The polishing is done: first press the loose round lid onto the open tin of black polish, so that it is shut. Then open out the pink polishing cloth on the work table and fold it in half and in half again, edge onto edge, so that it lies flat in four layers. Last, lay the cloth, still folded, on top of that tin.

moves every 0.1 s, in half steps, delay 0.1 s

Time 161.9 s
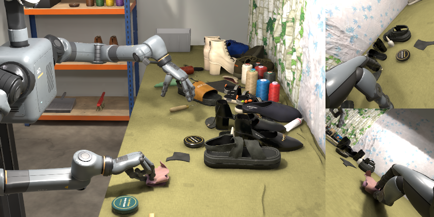C522 R489696587565575512573434515004t518532623i524553625m506552624r487542560e355672555 L516667701500600500408500540096t517513622i529394623m506393625r487460566e429640770

Rt498491501i502517499m500517500r500499505
Rt499495500i501508499m500505499r500500503
Ri500502500m500500501
R498502500
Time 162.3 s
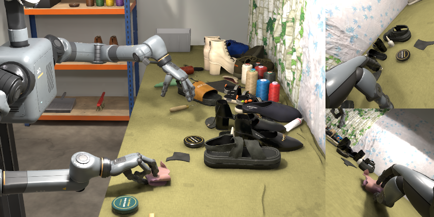C522 R489696587566574513573433515027t517527623i526570624m506570624r487540566e354673556 L516667701500600500408500540096t517513622i529394623m506393625r487460566e428640770

R494500499t500500501i500501500m500501500
R488498498t500505500i500499500m500499499
R476494495499500504500t501508499i500498499m500498499r500500497
R471486494499500510500t500498500i500498500m500497500r500500501
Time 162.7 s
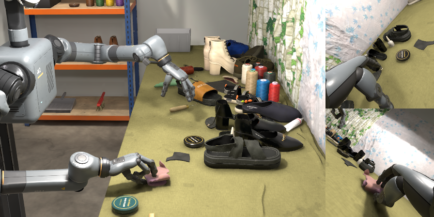C522 R487696587565575513573433515024t517529623i526570625m506569624r487540566e352671555 L516667701500600500408500540096t517513622i529394623m506393625r487460566e428640770

R482476498497500520500i500498500
R496470501494500531500e557374395
R504464503492500541500e582348400
R507460505492498547500e597334424
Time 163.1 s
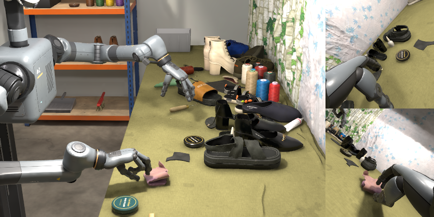C522 R483690586551586510584448517024t517527623i525567624m506567624r487540567e362646536 L516667701500600500408500540096t517513622i529394623m506393625r487460566e429641770

R507464507490498545500e595346456
R503472505491500537500e573374482
R502480500495502525500
R500490498
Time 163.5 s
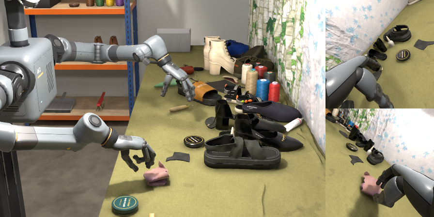C522 R484683586523597504595477520024t517526623i525567624m506567624r487540567e378619530 L516667701500600500408500540096t517513622i529394623m506393625r487460566e428640770

R500496498500500502500
hold
R500500500
R504502501500498502500
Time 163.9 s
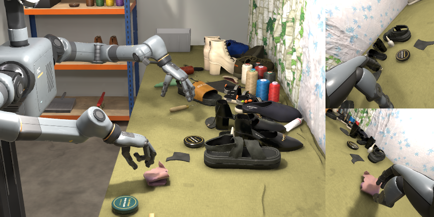C522 R484683586520598504596479519024t517526623i525567624m506567624r487540567e378618530 L516667701500600500408500540096t517513622i529394623m506393625r487460566e428640770

R512502500499494506500
R525504493496490512500
R540506489493484519500e548522502
R545510492493480521500e560540502
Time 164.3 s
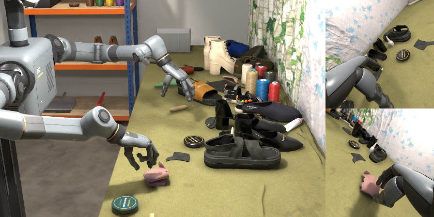C522 R487684585514599502596486525024t517526623i525567624m506567624r487540567e385620530 L516667701500600500408500540096t517513622i529394623m506393625r487460566e429641770

R541516497493480519500e559544508
R532526500496484514500
R520542501499492508500
R512548500
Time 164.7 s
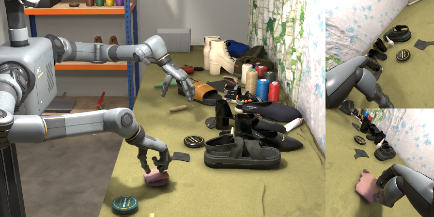C522 R495689584500600500593500538024t517526623i525567624m506567624r487540567e395629532 L516667701500600500408500540096t517513622i529394623m506393625r487460566e428640770

R508546499
R504538501
R500530502
R498522500t500501500m500502501
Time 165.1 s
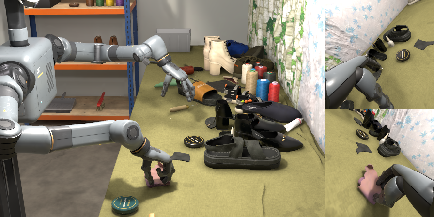C522 R497697584500600500593500538024t517525623i525566624m506565624r487540567e396634533 L516667701500600500408500540096t517513622i529394623m506393625r487460566e428640770

R498520498500500502500
R498508498t501497500i501506500m500507501
R498486498t501497501i501507501m500508502
R494468499502502498500t501494501i501509501m500510501
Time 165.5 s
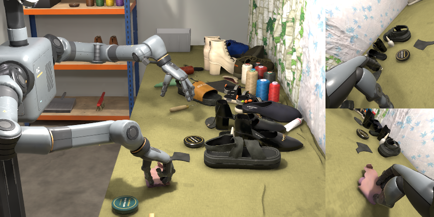C522 R497696584499600499593501538026t517526623i525568624m506568624r487540567e396633533 L516667701500600500408500540096t517513622i529394623m506393625r487460566e428640770

R488456502503508492500t500489500i501510500m500512500
R475460503504516488500t500493500i500505500m500506500
R465474503504522482500m500501500
R465486505504522482500i500499500m500498500
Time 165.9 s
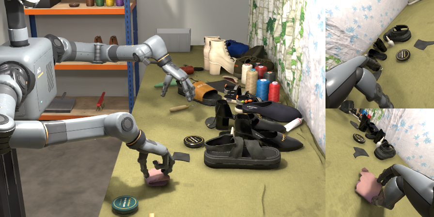C522 R492688585508600501596492528046t517516624i526578625m506579625r487540567e389627531 L516667701500600500408500540096t517513622i529394623m506393625r487460566e428640770

R473492506504516486500t500501500e464486495
R483496504503510492500
hold
hold
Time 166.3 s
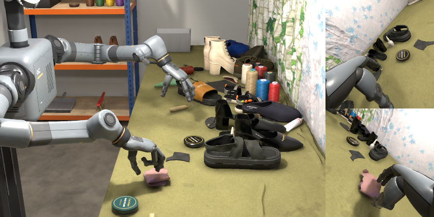C522 R488687586515599503597485519045t517516624i526577625m506577625r487540567e383626530 L516667701500600500408500540096t517513622i529394623m506393625r487460566e429641770

hold
hold
R502508500500498500500
R504518503
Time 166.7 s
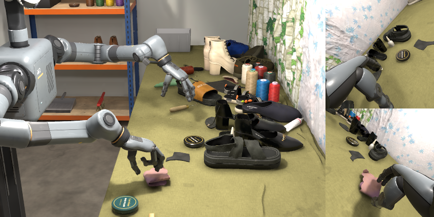C522 R488688586515599503597485520044t517517624i526577625m506577625r487540567e384626530 L516667701500600500408500540096t517513622i529394623m506393625r487460566e429641770

R504532503500498500500
R504540501500498500500
R502538498
R500532500
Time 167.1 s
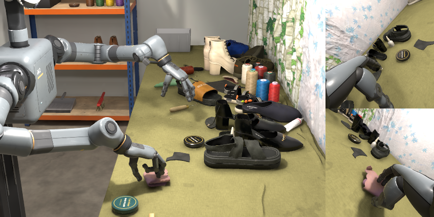C522 R489695586515599503597485521044t517517624i526577625m506577625r487540567e384633531 L516667701500600500408500540096t517513622i529394623m506393625r487460566e429641770

R500520500
R500510500t500503500i500497500m500497500
Rt500505500i500495500m500495500
R502512498m500495500
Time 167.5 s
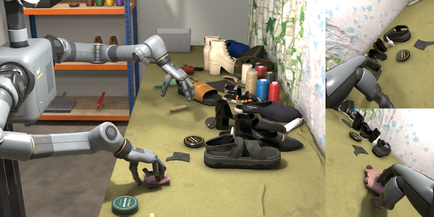C522 R489697586515599503597485521042t517517624i526575625m506575625r487540567e384635531 L515667701500600500408500540096t517513622i529394623m506393625r487460566e429641770

Rt500505500i500495500m500495500
Ri500495500m500495500
Rt500505500i500495500m500494500
Rt500505500i499495500m500494500
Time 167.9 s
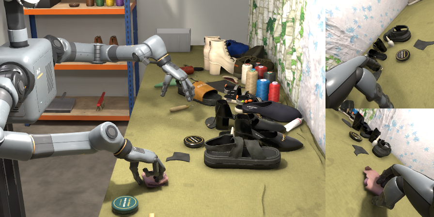C522 R489697586515599503597485521035t516519624i526569625m506570625r487540567e385635531 L515667701500600500408500540096t517513622i529394623m506393625r487460566e429641770

Rt501506500i499495500m500494500
Ri499494500m500494500
Rt501507500i499494500m500494500
Rt500507499i499494499m500493499
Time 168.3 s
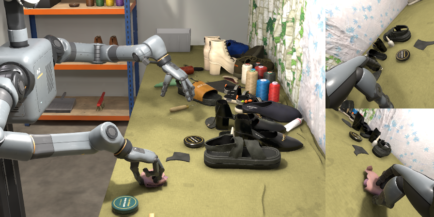C522 R490697586515599503596485521026t517522624i525564625m506565625r487540567e385635531 L516667701500600500408500540096t517513622i529394623m506393625r487460566e429641770

Rt500507499i499493499m500493499
R498510498t500506500i499493500m500493499
Rm500499499
Rt500504500i499493499
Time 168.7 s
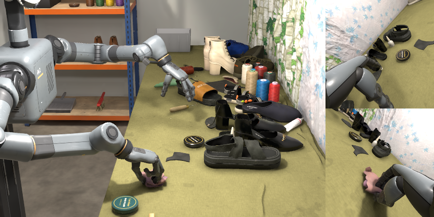C522 R490697586516599503596484521015t517529624i525559626m506561625r487540567e385636531 L516667702500600500408500540096t517513622i529394623m506393625r487460566e428641770

Rt500506500i499491499
R496510497t500506500i500496499
Rt500506500
R496510497500500502500t501507499i500497498 L500500500
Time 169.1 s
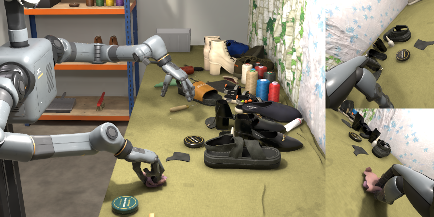C522 R490697586516599503596484521011t516533624i524558626m506562624r487540567e384636531 L516667701500600500408500540096t517513622i529394623m506393625r487460566e429641770

Rt501507499
hold
Rt500505500m500499500
Rt500506500m500499500
hold
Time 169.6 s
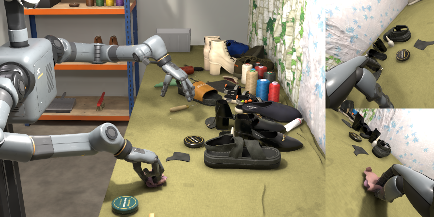C522 R490697586516599503596484522007t516537625i525559626m506563625r487540567e384636531 L516667701500600500408500540096t517513622i529394623m506393625r487460566e429641770

Rt501508497i499492498m500497499r500500499
Rt503520492i499485495m500490496r500500497
Rt504531485i498479492m500484493
Rt505533483i498477491m500484493r500500497
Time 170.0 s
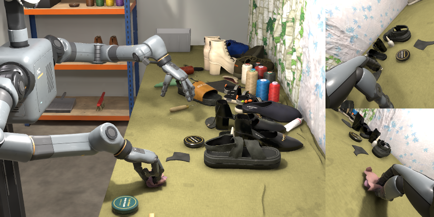C522 R490697586516599503596484522003t516540624i525559626m506560624r487540564e384636531 L516667701500600500408500540096t517513622i529394623m506393625r487460566e429641770

Rr500500497 L500500498
Rr500500497
R498510498r500500497
Rr500500497
R498512498
R500512498r500501497
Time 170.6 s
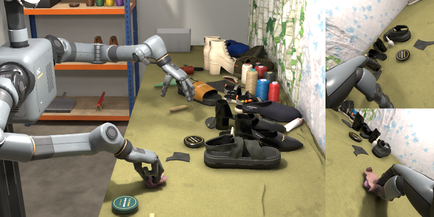C522 R490697586516599503596483521002t516540624i524558626m506559623r487540560e384636531 L516667701500600500408500540096t517513622i529394623m506393625r487460566e429641770

hold
R500512498
R502514498r500501499
hold
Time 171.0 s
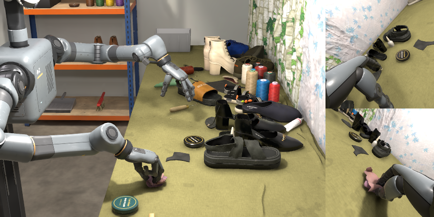C522 R490697586516599503596484521002t516540624i524558626m506559623r487541557e385637532 L515667701500600500408500540096t517513622i529394623m506393625r487460566e429641770

R502514498r500501499
Rr500501499
R502514498
R504516499
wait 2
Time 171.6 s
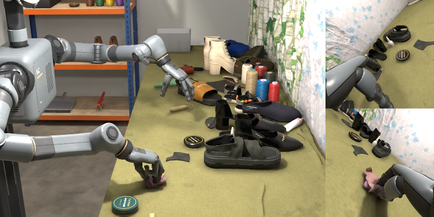C522 R491697586516599503596484521002t516539624i524557626m506558623r486542556e385637532 L515667701500600500408500540096t517513622i529394623m506393625r487460566e429641770

R505512497
R506500499
R508486499500500500500
R508470499501500492500
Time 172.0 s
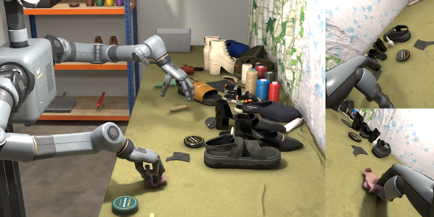C522 R492696586516599503596484521002t516540624i524557626m506558623r486542556e386636532 L516667701500600500408500540096t517513622i529394623m506393625r487460566e428641770

R506456501504500482500
R506454503508500471500 L498498500
R508456503510500459500
R508460501511500451500 L500500500
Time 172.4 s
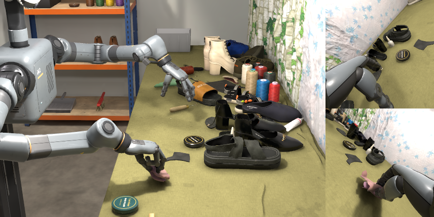C522 R494686587536593508591463520002t516540624i524558626m506559624r486542556e378640532 L516667701500600500408500540096t517513622i529394623m506393625r487460566e429641770

R506462499511500451500
R504470499507502461500
R504480499506502473500
R504490499504500486500
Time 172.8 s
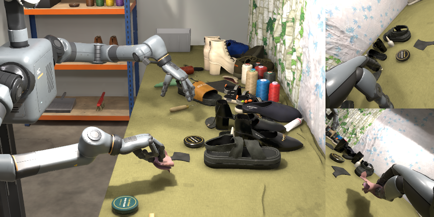C522 R496679587561578513576437517002t516540623i524558626m506559624r486542556e366661542 L516667701500600500408500540096t517513622i529394623m506393625r487460566e429641770

hold
R500500500500500498500
hold
L500500500
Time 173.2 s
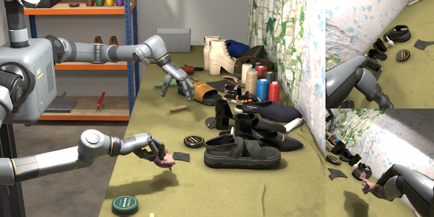C522 R496679587563577513575436516002t516540623i524558626m506559624r486542556e366662543 L516667701500600500408500540096t517513622i529394623m506393625r487460566e428641770

hold
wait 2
R505498511500494500500
R511498522500486500500
R518498535500478498500
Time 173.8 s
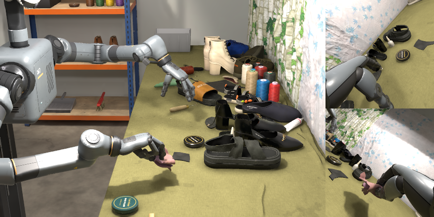C522 R497679589562577516574436519002t516540623i524558626m506559624r486542556e368661542 L516667701500600500408500540096t517513622i529394623m506393625r487460566e429641770

R524496546500472498500
R529494554502468500500
R532494561502464500500
R532494561500462498500
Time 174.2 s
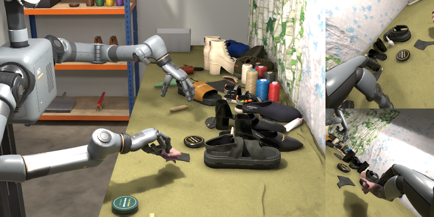C522 R502678600558576529568435534002t516540623i524558626m506559624r486542556e382654537 L516667701500600500408500540096t517513622i529394623m506393625r487460566e429641770

R532494561500462498500t505532484
R530494559502464498500
R531494557502466498500
R534494561500470500500
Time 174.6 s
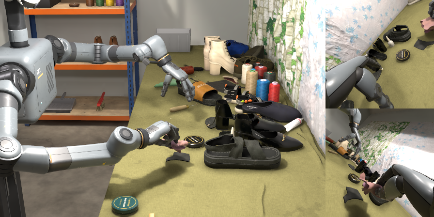C522 R509677614549575545555434551001t516541623i524558626m506559624r486542556e400645537 L516667701500600500408500540096t517513622i529394623m506393625r487460566e429641770

R539494568500476500500
R544496579502486500500
R547500585500494500500
R547500585
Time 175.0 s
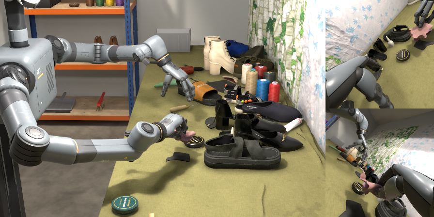C522 R518676630542575552547433558001t516541623i524558626m506558624r486542556e418644544 L516667701500600500408500540096t517513622i529394623m506393625r487460566e429641770

R545500583
R546502581
R546508577
R540518562
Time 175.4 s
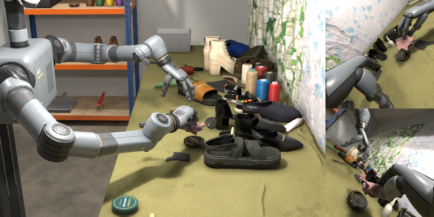C522 R529676648542575552547434559001t516541623i524558626m506558624r486542556e431647556 L516667701500600500408500540096t517513622i529394623m506393625r487460566e429641770

R532528547
R517536523
R502540502
R492540487
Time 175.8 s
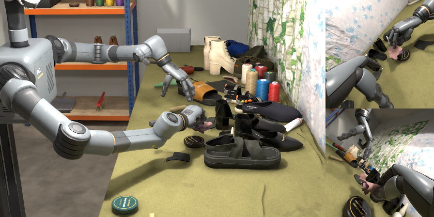C522 R534683656542575551547434559001t516541623i524558626m506558624r486542556e434652564 L516667701500600500408500540096t517513622i529394623m506393625r487460566e429641770

R487534480
R484528482t503521490i499486494m500493496r500499502
R488520486t501501497i500499497m500502499r500499505
R493510491t501487500i501511500m500509501r500500507
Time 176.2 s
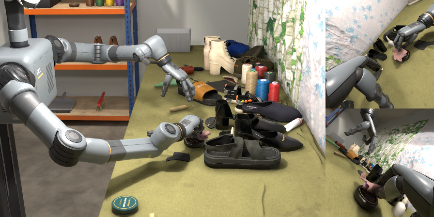C522 R532690653542575552547434558002t516540623i524559626m506559623r487542557e430657563 L516667701500600500408500540096t517513622i529394623m506393625r487460566e429641770

Rt501484501i501511499m500509502r500500507
R500502500t501484501i501510499m500509501r500499505
Rt500492501i500503499m500503501r500498504
Rr500499502
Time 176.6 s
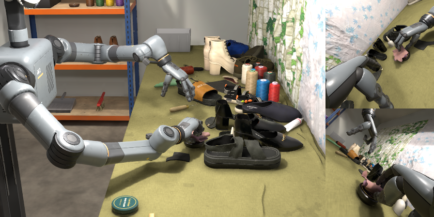C522 R531691652542575552547433558024t517528623i526569625m506569625r487541565e430657563 L516667701500600500408500540096t517513622i529394623m506393625r487460566e429641770

R498502498i500499500m500499500
R495502493t500495501i500499500
R490502486t500494501i500499500
R479496475500500502500t499494501
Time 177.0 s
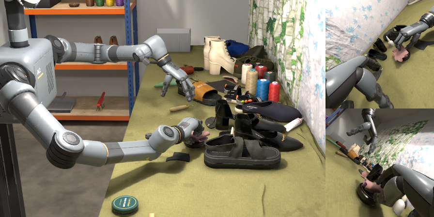C522 R530690651542575552547433558025t517527623i525569624m506568625r487540567e429657561 L516667701500600500408500540096t517513622i529394623m506393625r487460566e429641770

R470488466495500503500t499491501i500502500m500503500
R469468461489498509500t499487500i501508500m500508500
R467448463482498516500t500488499i501513500m500514500
R468440465477500519500t500486499i502517500m500517500
